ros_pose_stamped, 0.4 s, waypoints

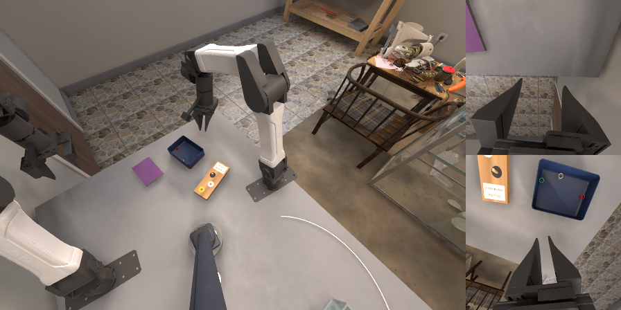R 348 -165 98, -9 13 -99, 69 73 3, 19. L 398 296 110, -4 -2 -100, 2 100 -2, 75. Camera -101 -35 631, 46 -27 -85, -51 -86 0
right_pose: {position: {x: 0.3480, y: -0.1654, z: 0.0981}, orientation: {x: -0.367, y: -0.927, z: -0.043, w: 0.068}}
right_gripper: {position: 0.0187}
left_pose: {position: {x: 0.3980, y: 0.2955, z: 0.1103}, orientation: {x: -0.011, y: -1.000, z: 0.008, w: 0.020}}
left_gripper: {position: 0.0750}

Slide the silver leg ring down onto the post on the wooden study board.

right_pose: {position: {x: 0.3141, y: -0.0655, z: 0.0600}, orientation: {x: -0.560, y: -0.818, z: -0.074, w: 0.110}}
